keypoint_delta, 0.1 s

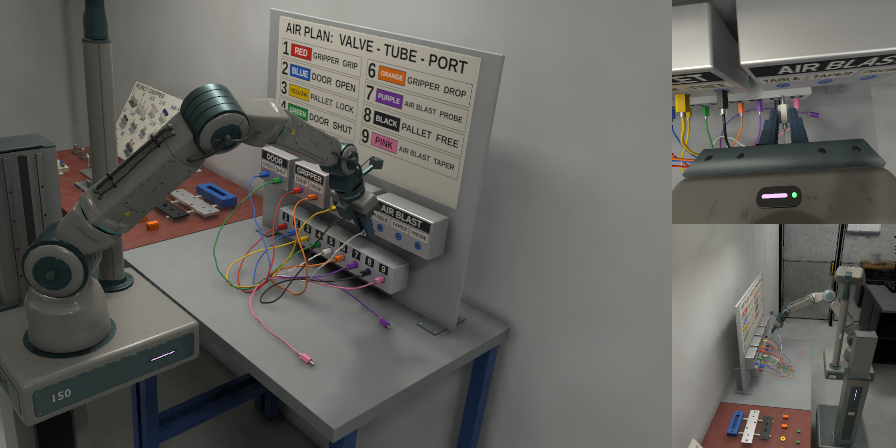R 121 614 1398, 37 87 33, 68 -1 -74, 15. Base. Camera 1686, 3 40 92, 100 -8 0

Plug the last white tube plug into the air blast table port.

R501500501511499488491499510 B500500500
